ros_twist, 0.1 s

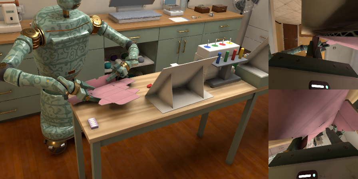R 603 -148 800, 20 83 -52, -91 35 22, 83. L 532 11 803, -11 -93 -35, 97 -17 16, 3. Base. Camera 1482 -847 1515, -55 65 -52, 74 67 5

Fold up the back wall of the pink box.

right_twist: {linear: {x: 0.014, y: -0.006, z: -0.035}, angular: {x: -0.16, y: -0.67, z: 0.20}}
right_gripper: {position: 0.073}
left_twist: {linear: {x: 0.010, y: -0.001, z: -0.020}, angular: {x: 0.03, y: 0.29, z: 0.01}}
left_gripper: {position: 0.000}
cmd_vel: {linear: {x: 0.000, y: 0.000}, angular: {z: 0.00}}
